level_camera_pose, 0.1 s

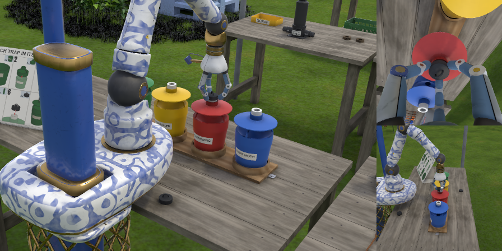R 110 645 1553, 1 100 0, 72 0 69, 38, tips 0 -28 146, 24 13 145, -23 14 146. Base. Camera 875, 2 44 90, 100 -4 0
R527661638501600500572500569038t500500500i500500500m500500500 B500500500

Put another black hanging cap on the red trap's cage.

R527662638501600499572500569040t500498500i501500500m499500500
